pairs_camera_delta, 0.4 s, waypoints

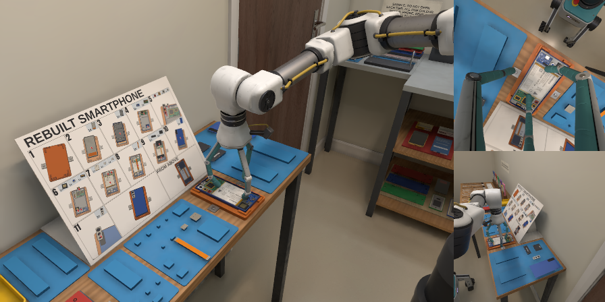R 24 91 940, 4 80 60, -57 51 -64, 77, tips 0 -42 200, 41 22 200, -41 22 200. Base. Camera 612, 1 -84 -54

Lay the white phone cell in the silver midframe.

position x=+0 y=+0 z=+0 grip=-7 thumb thumb_x=+0 thumb_y=-10 thumb_z=+0 index index_x=-31 index_y=+2 index_z=-6 middle middle_x=+30 middle_y=+2 middle_z=-6 | base forward=+0 left=+0 turn_left=+0.0
